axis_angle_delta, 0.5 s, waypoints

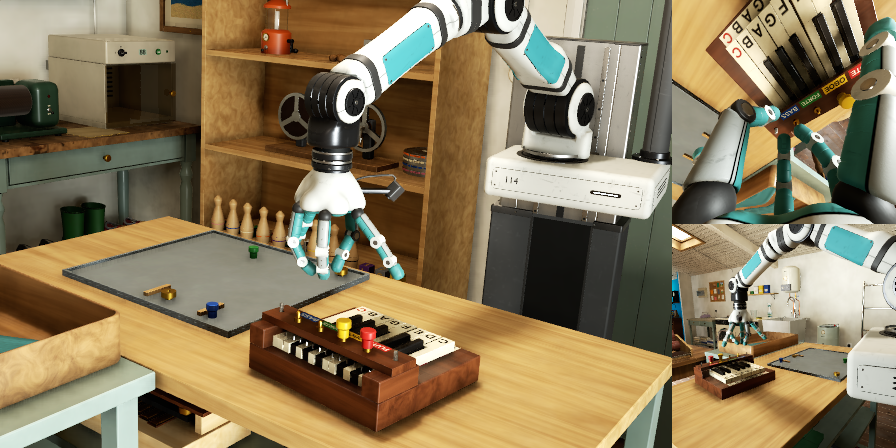R 717 -175 967, 0 0 -100, 96 -28 0, 27, tips 0 -22 147, 109 -35 132, 12 17 146, -13 17 146, -107 -35 135. Base. Camera 1770 367 1358, -86 -43 -26, -46 89 5

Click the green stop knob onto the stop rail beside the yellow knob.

position: -14.0 -13.7 0.5; rotation: -0.36 0.93 -0.05 0.3; thumb: 0.0 0.1 0.0; index: 0.3 -0.1 -0.3; middle: 0.0 0.0 0.0; ring: 0.0 0.0 -0.1; little: -0.6 -0.2 -0.5
